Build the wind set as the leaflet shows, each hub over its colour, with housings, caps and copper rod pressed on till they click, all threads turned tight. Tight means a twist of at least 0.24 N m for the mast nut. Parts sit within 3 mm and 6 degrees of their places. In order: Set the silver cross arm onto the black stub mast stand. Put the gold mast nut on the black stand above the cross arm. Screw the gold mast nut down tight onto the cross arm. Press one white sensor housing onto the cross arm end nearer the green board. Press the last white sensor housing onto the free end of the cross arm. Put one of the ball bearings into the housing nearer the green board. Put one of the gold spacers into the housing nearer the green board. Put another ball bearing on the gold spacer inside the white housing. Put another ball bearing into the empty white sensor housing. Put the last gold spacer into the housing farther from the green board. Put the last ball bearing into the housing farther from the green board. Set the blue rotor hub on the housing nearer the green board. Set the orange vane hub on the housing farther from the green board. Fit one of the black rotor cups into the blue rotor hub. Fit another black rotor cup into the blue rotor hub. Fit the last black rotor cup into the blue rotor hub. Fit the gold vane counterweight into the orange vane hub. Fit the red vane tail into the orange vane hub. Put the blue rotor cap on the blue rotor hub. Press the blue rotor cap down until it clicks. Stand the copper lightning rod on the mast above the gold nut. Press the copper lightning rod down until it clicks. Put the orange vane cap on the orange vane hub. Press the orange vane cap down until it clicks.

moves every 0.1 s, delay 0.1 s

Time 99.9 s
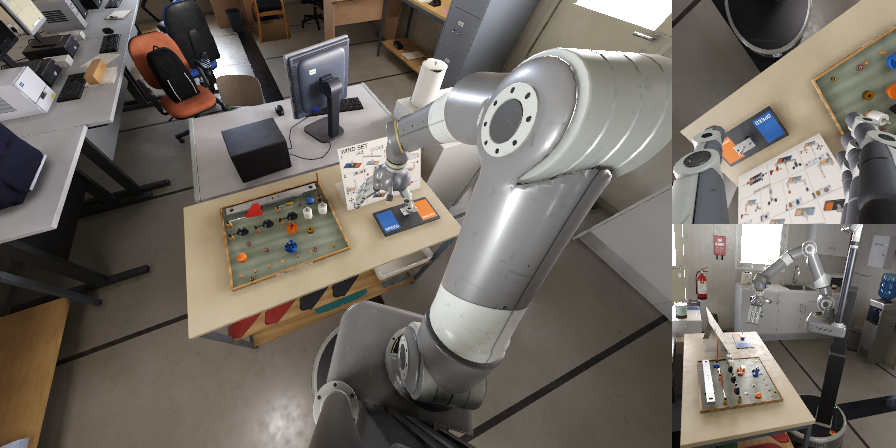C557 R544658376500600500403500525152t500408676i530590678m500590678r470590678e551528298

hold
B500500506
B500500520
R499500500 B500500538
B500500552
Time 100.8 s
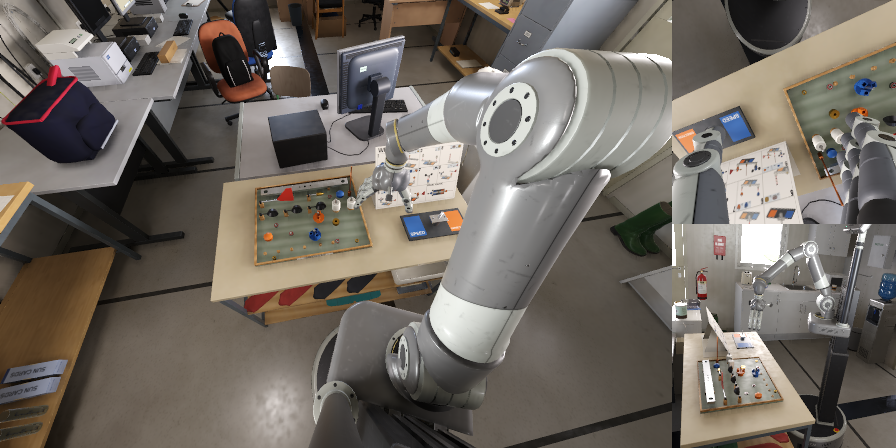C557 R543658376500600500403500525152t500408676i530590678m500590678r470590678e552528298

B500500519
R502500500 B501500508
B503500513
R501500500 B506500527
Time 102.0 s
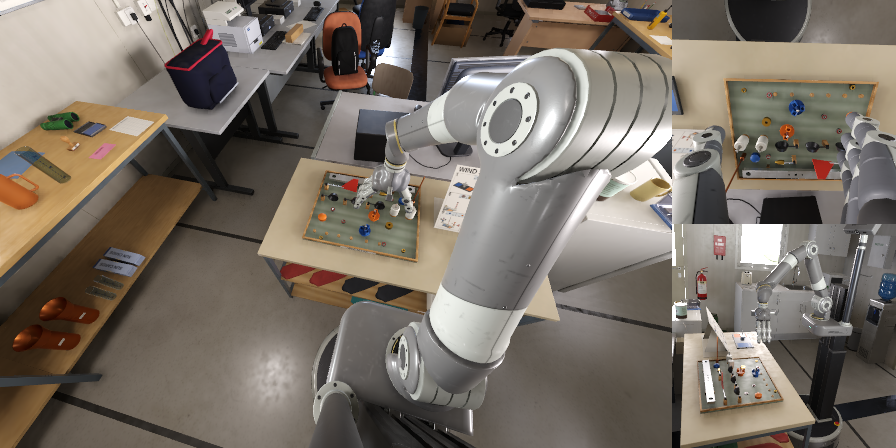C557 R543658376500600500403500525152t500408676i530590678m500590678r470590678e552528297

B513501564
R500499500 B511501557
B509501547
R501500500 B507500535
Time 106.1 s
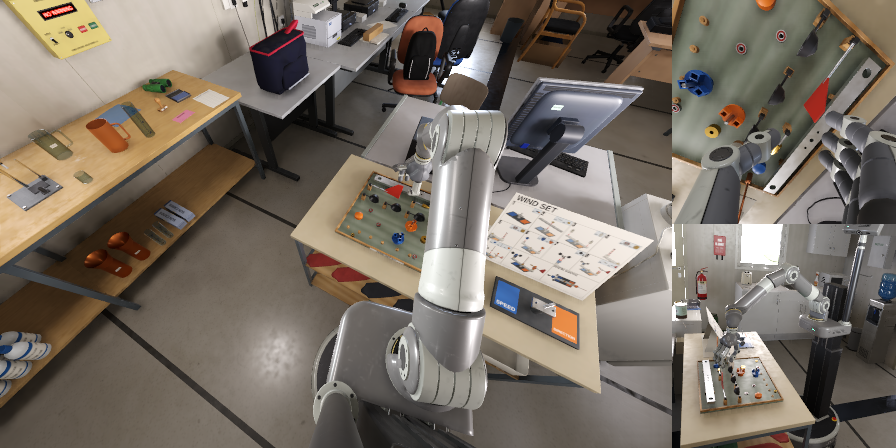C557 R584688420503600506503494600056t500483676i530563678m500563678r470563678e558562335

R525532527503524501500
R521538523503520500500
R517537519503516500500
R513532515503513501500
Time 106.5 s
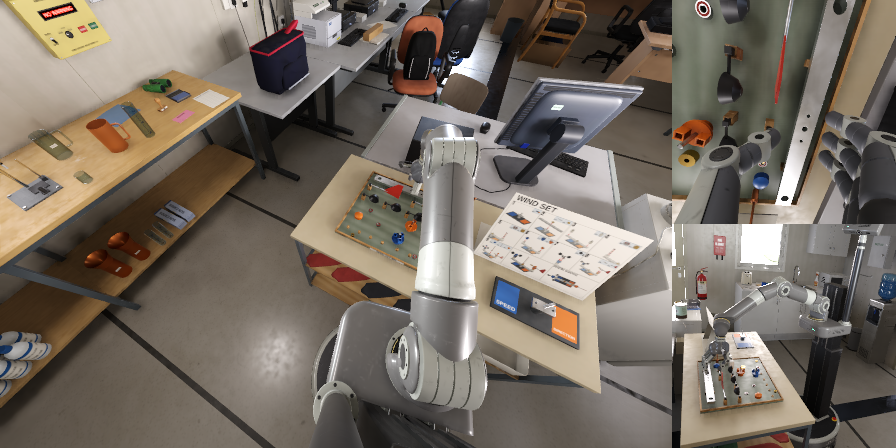C557 R594703431505600507537492592056t500483676i530563678m500563678r470563678e561582345

R510523510503509500500
R506514505502505500500
R502506502
hold
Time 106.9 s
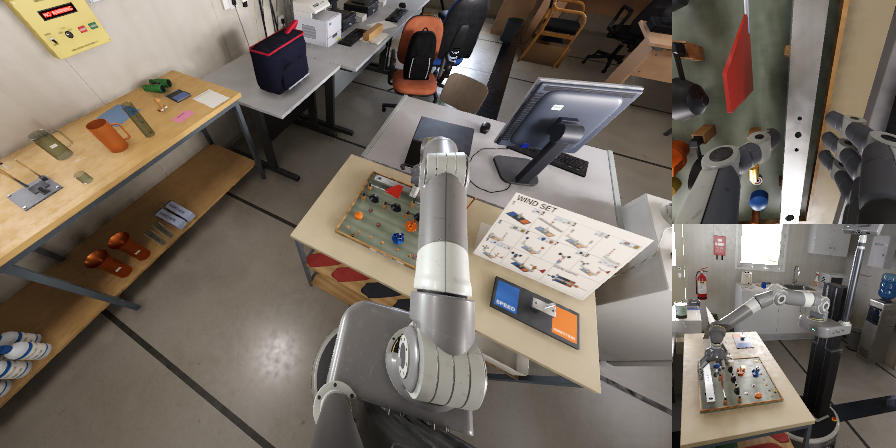C557 R598711435505599509548490587056t500483676i530563678m500563678r470563678e564595348

hold
hold
hold
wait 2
R498503501
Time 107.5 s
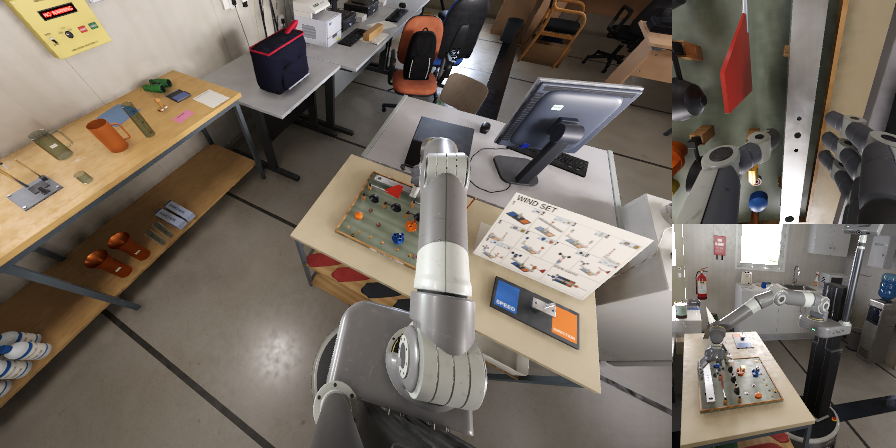C557 R598712435505599509548490587056t500483676i530563678m500563678r470563678e564595348

R497507503
R497513503
R498517502
R499515502
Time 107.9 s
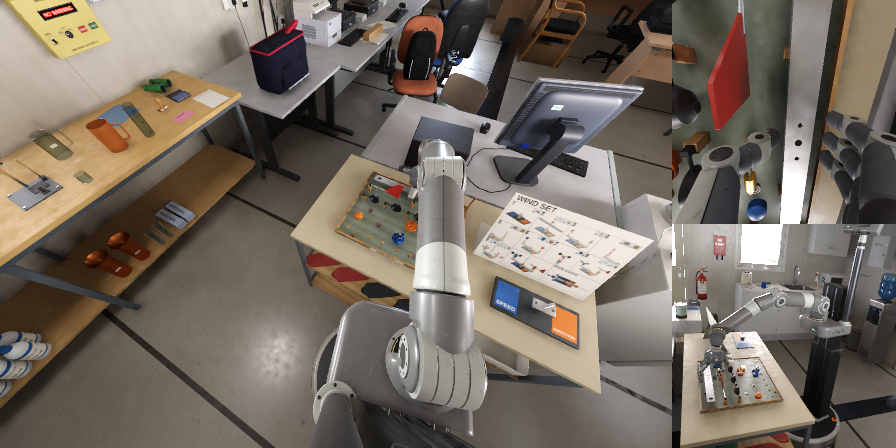C557 R597716436505599509548490587056t500483676i530563678m500563678r470563678e564598348

R500510501
R500504500
hold
hold
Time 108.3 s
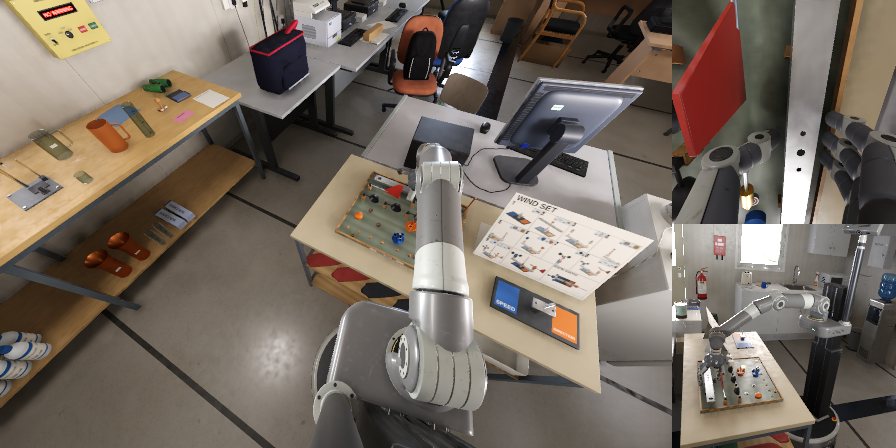C557 R597720437505599509548490587056t500483676i530563678m500563678r470563678e564603349

hold
Rt500512496i500490500m500490500r500490500
R500500500t500518492i500484500m500484500r500484500
hold
Rt500514493
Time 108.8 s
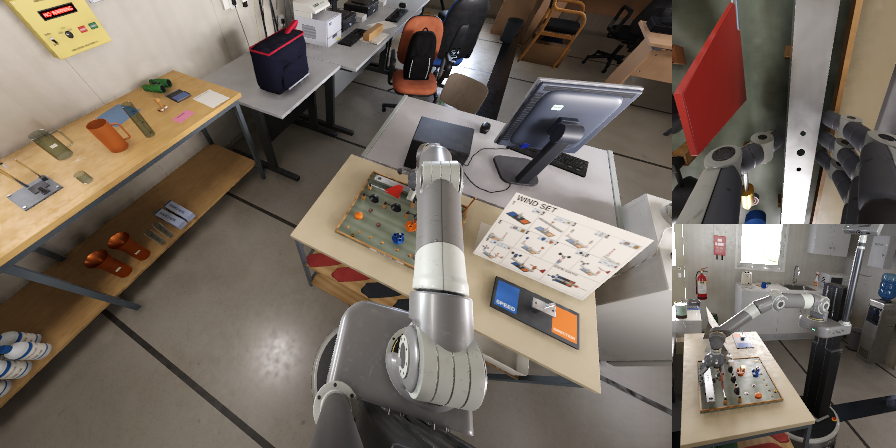C557 R596719437505599509548490587041t500491673i530555678m500555678r470555678e564602349

Rt500518490i500491500m500491500r500491500
Rt500520488i500486499m500486499r500486499
Ri500482498m500482498r500482498
Rt500519489i500480498m500480498r500480498
Ri500480498m500480498r500480498
Ri500480498m500480498r500480498
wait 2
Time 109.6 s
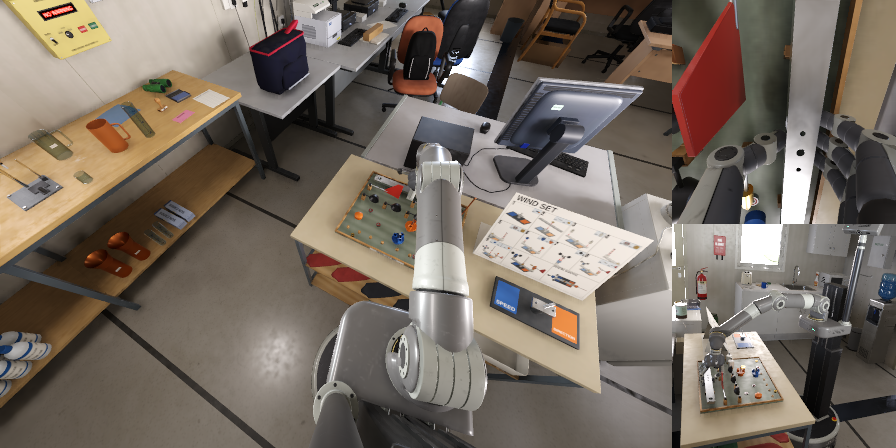C557 R597720437505599509548489587034t500492673i530549678m500549678r470549678e564602349

R500494499
R500487499
R501472499
R503460497
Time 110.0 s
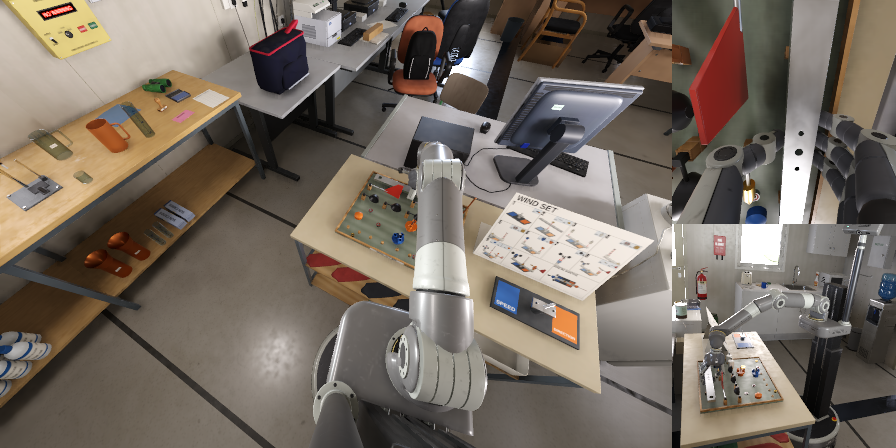C557 R596717436505600509548490587034t500491673i530548679m500548679r470548679e564601348

R506449494
R508446490
R509445488
R508447488
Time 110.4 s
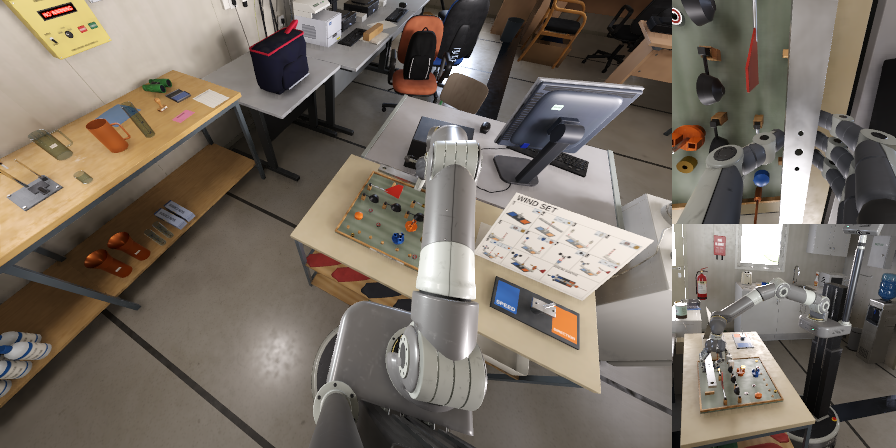C557 R599696433505599509548489587034t500491674i530547679m500547679r470547679e564585345

R508447489
R509447488
R509446488
R510447487
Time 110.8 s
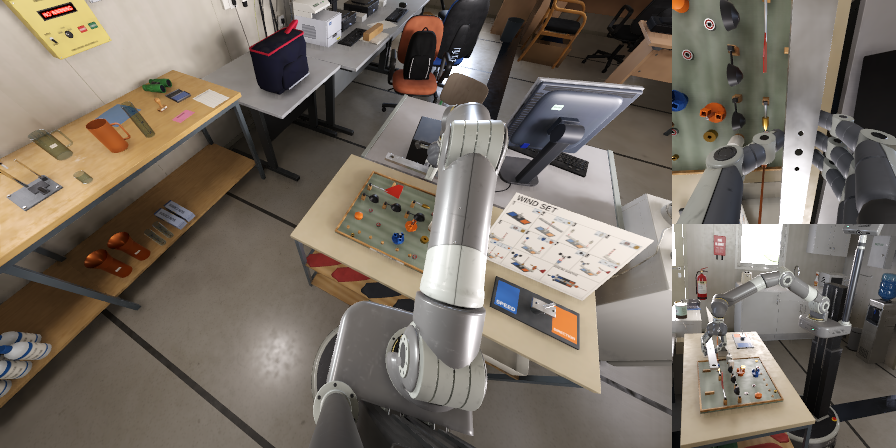C557 R603673428505599510548489587034t500490674i530547679m500547679r470547679e564569338

R514452482
R519459475499501500500e500474482
R526474467
R530488461
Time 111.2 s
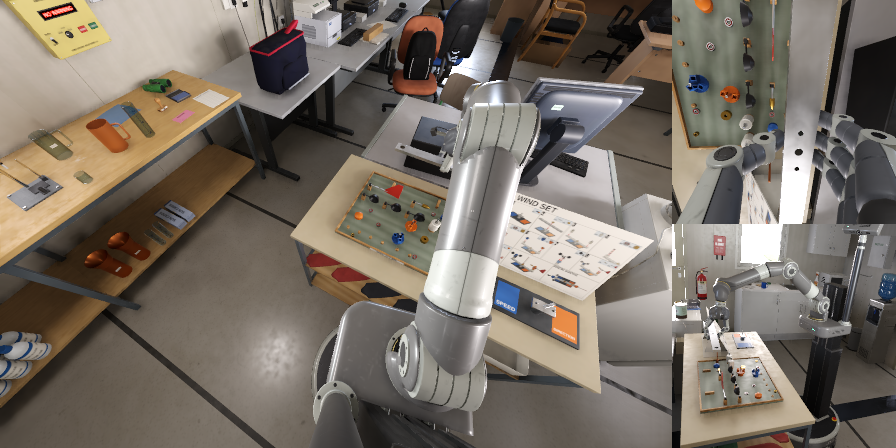C557 R610655419504599509548490587034t500490674i530547679m500547679r470547679e564556330

R532496458
R532497458
R532498458
R532498458
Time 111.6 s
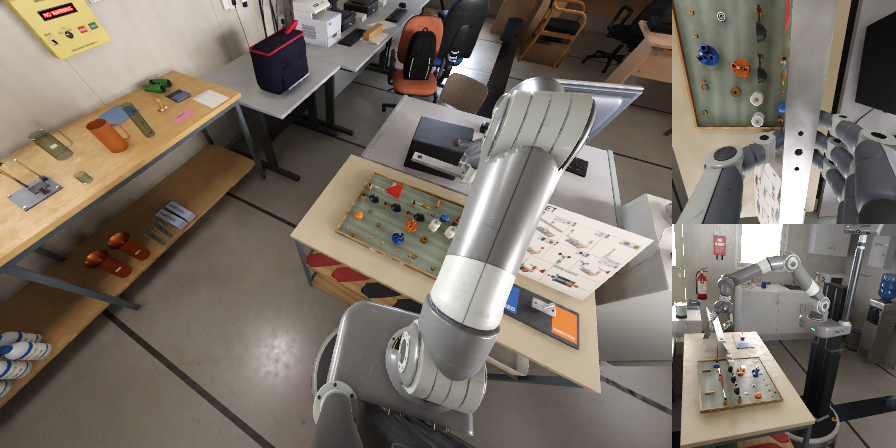C557 R624654401504599509548490587034t500490674i530547679m500547679r470547679e568547321

R531502459
R531506459500501499500
R531509459
R531511459
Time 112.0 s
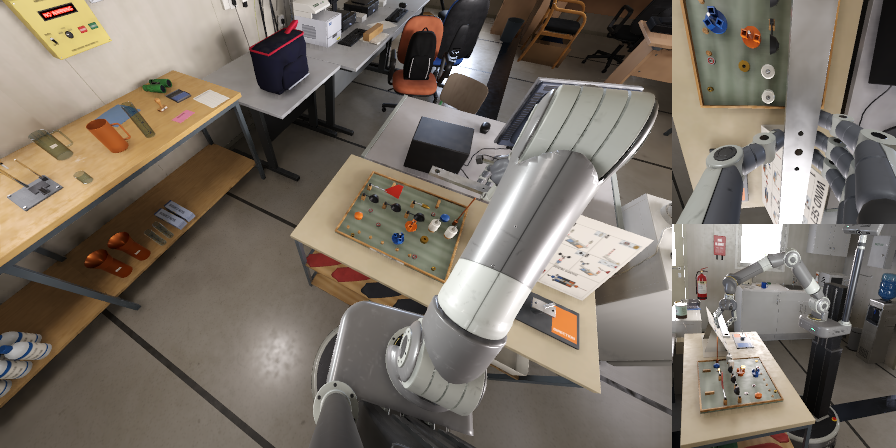C557 R638656382505599509549490587034t500490674i530547679m500547679r470547679e574542313

R530511459
R530511459
R530512460
R530514460
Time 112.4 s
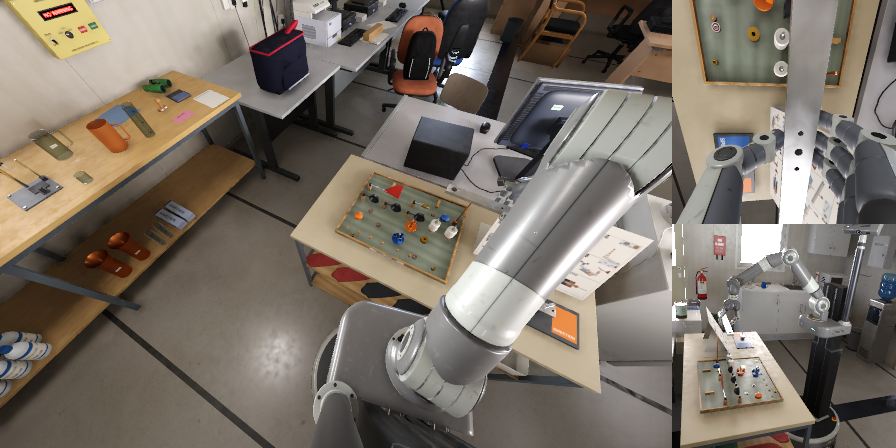C557 R652662365505599509549490587034t500490674i530547679m500547679r470547679e581541307

R530515460
R530514460
R530514460
R530515461
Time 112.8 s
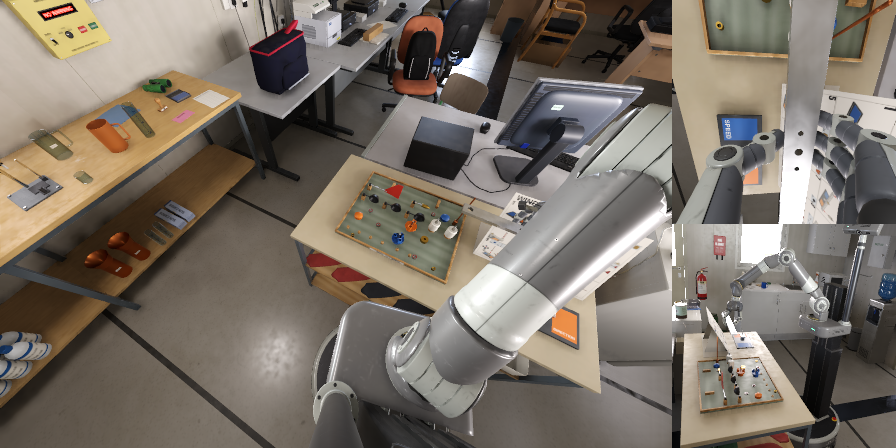C557 R665670347505599509549490587034t500490674i530547679m500547679r470547679e591543302

R530515461
R530514460500501499500
R529514460
R530514460
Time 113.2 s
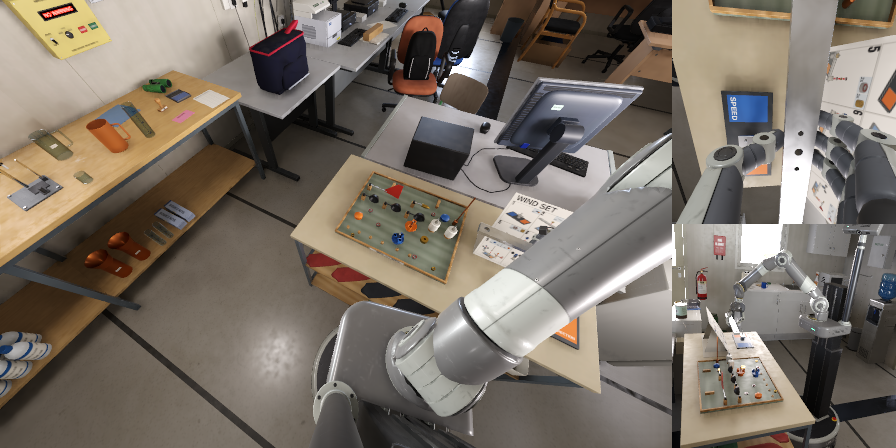C557 R679677330504600509550490586034t500490674i530547679m500547679r470547679e601547297

R530515461
R529515460
R529515460
R529515461
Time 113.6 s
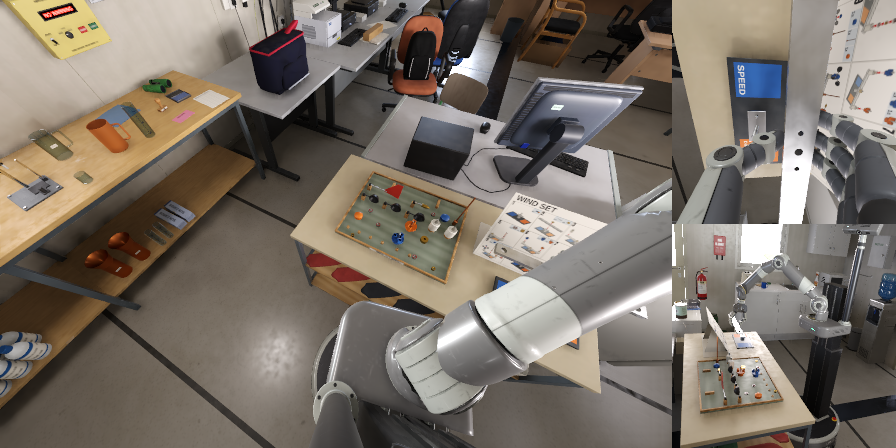C557 R692685312504600509550490586034t500490674i530547679m500547679r470547679e612553290

R525519467
R518521475
R510518486
R505511494
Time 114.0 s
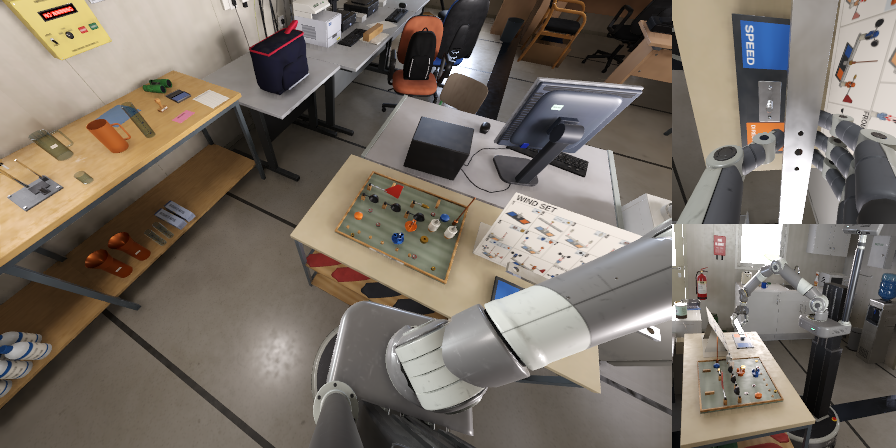C557 R702695299504600509550490586034t500490674i530547679m500547679r470547679e622562284

R501504498
hold
hold
hold
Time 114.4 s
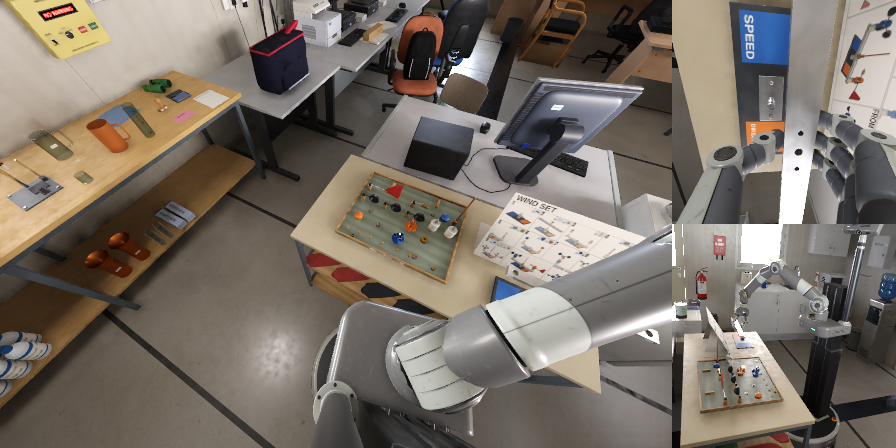C557 R703697298505600509550490586034t500490674i530547679m500547679r470547679e624564283

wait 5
R495498499
R489498499
R481497499499500499500e491489505
R475496499e487485507
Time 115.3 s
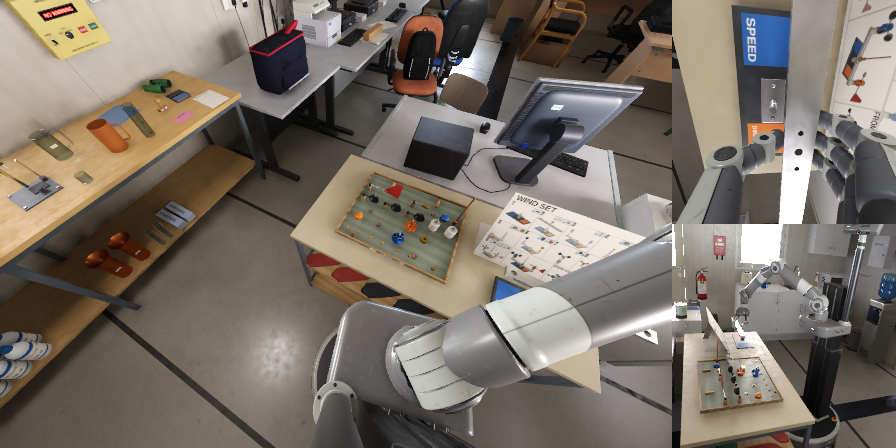C557 R700697298505600509550490586034t500490674i530547679m500547679r470547679e623563283

R471497498499500499500e487484504
R472498498499500500500
R480500498499500500500
R489502499
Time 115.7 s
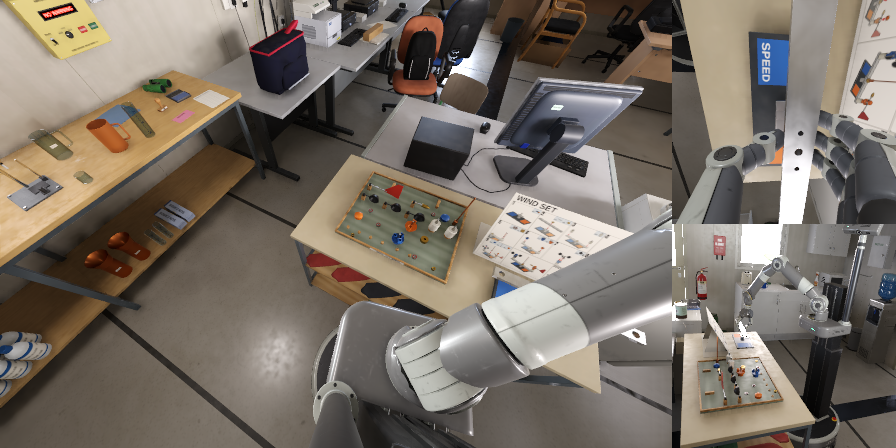C557 R689697297505600507550491586034t500490674i530547679m500547679r470547679e618556285

hold
hold
hold
R499498500
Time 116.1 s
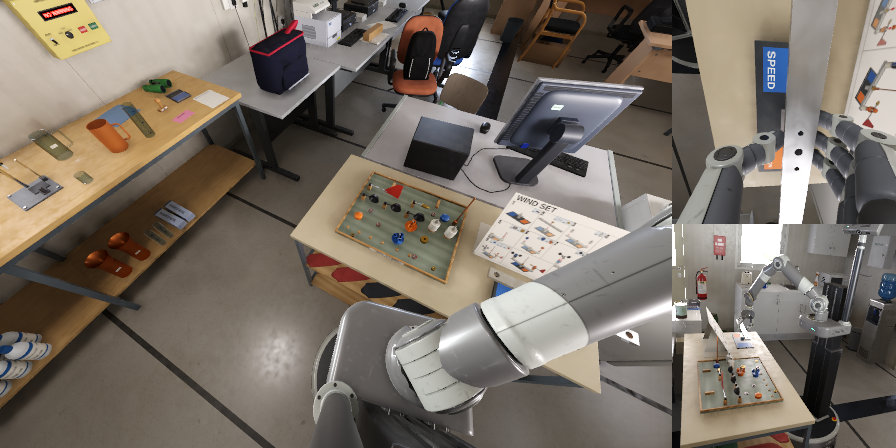C557 R686698297505600506550492586034t500490674i530547679m500547679r470547679e617556285

hold
R500500500
R500502500
R500504500
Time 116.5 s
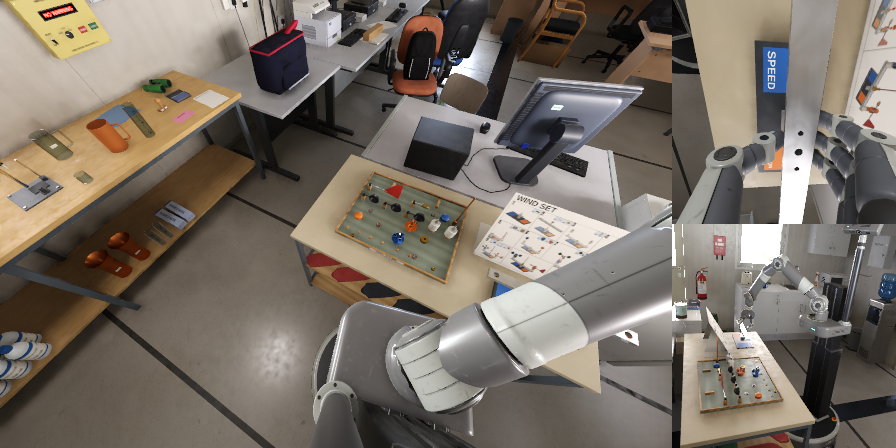C557 R686699297505600506550492586034t500490674i530547679m500547679r470547679e617556285

R500504500
R499503500
R499503500
R499503500
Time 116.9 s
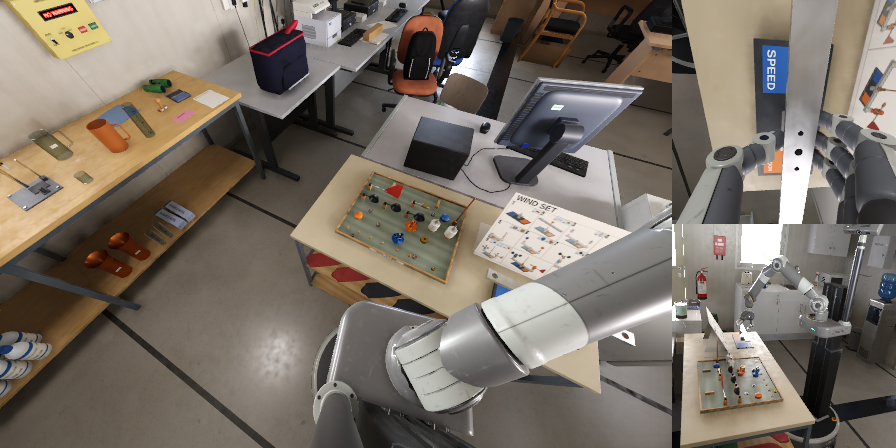C557 R686702297505600506550492586034t500490674i530547679m500547679r470547679e618557286

R500503500
R500503500
R500503500
R499503500
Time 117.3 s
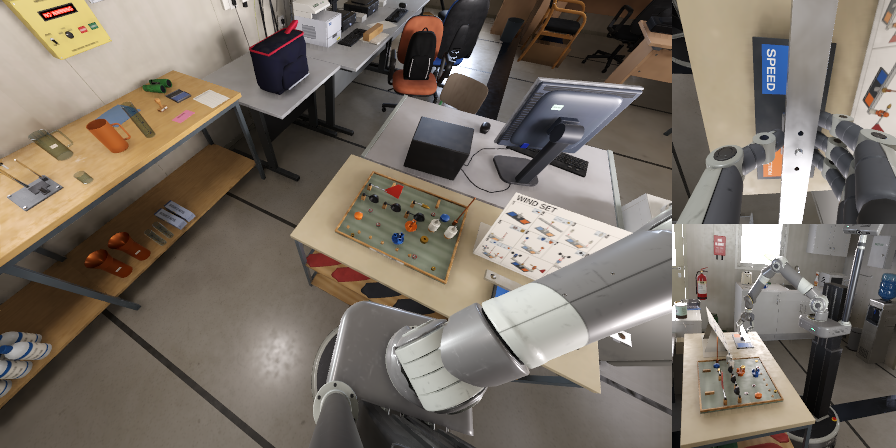C557 R686704297505600506550492586034t500490674i530547679m500547679r470547679e620559286

R499504500
R499504500
R500503500
R500502499
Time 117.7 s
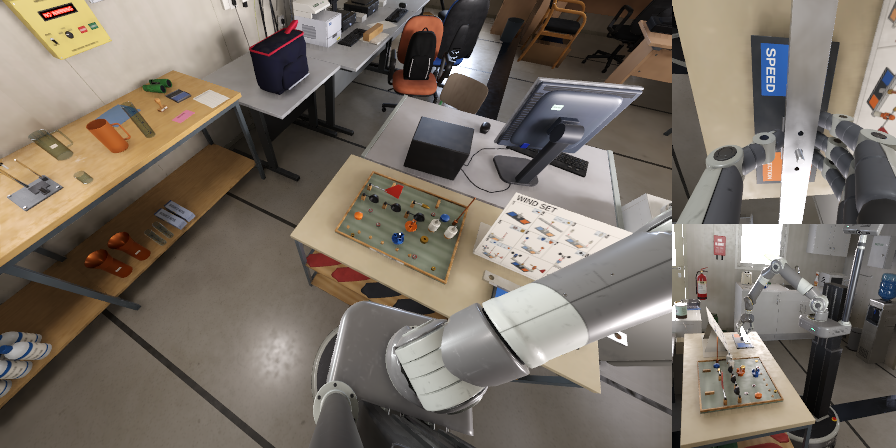C557 R686707297505600506550492586034t500490674i530547679m500547679r470547679e621561286

R500503499
R500504500
R500504500
R499503500
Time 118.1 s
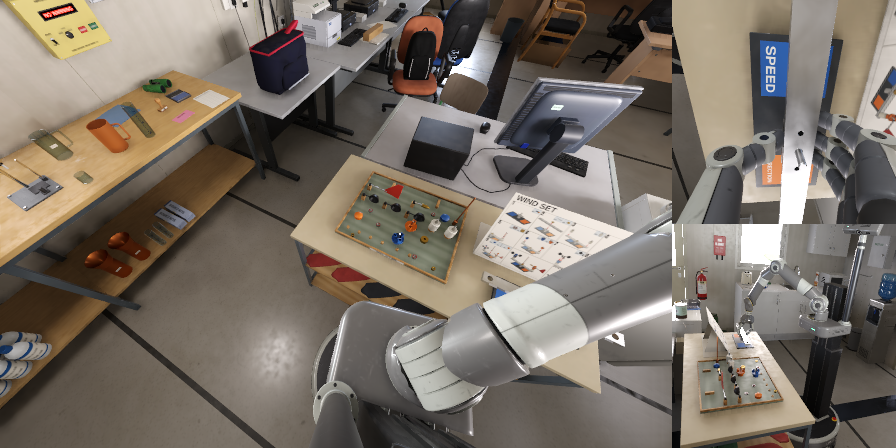C557 R686709297505600506550492586034t500490674i530547679m500547679r470547679e622562286

R499502500
R500500500
hold
hold
R500500500500500500500i500499500m500499499r500499499
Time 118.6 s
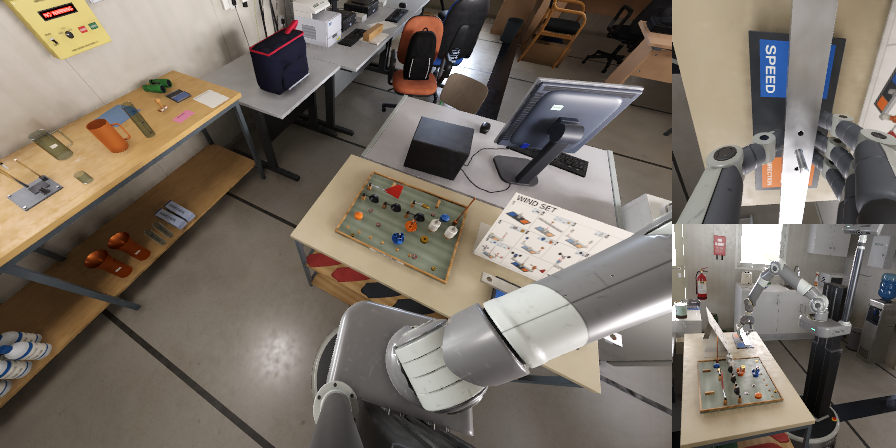C557 R686711297505600506550492586034t500490674i530547679m500547679r470547679e623563286

Rt500515493i500505500m500503500r500506500
Rt500488507i500517502m500514503r500517502
Rt500447512i500554492m500526503r500554492
Rt500427507i500562484m500533500r500561484
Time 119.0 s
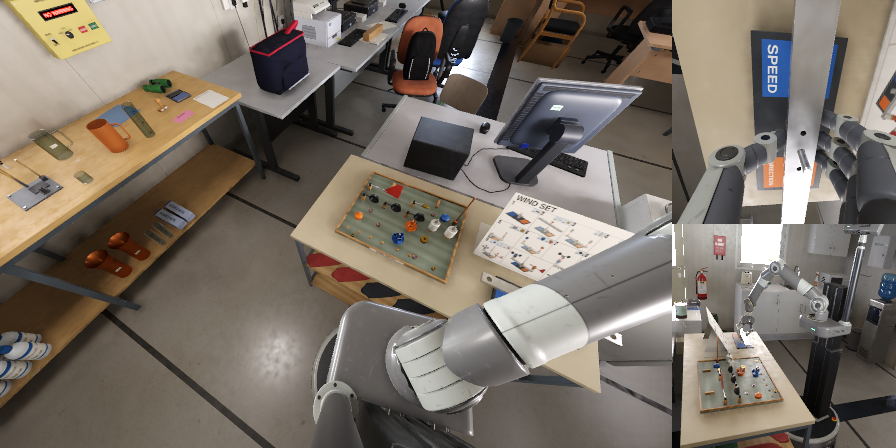C557 R687710297505600506550492586046t500488676i530559680m500557680r470559680e623563286

Rt500431498i500552480m500528497r500552480
Rt500456492i500527484r500527484
Rt500475492i500513490r500513490
hold
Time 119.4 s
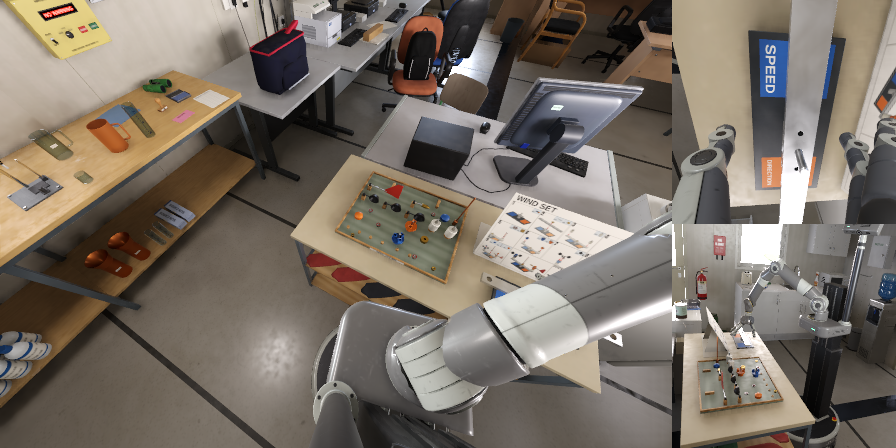C557 R687710297505600506550492586149t500417680i530621661m500589679r470620661e623563286

Rt500494497m500499500
R499496500t500506498m500491499
R499490500t500510499m500489500
R500478500t500511499m500490499
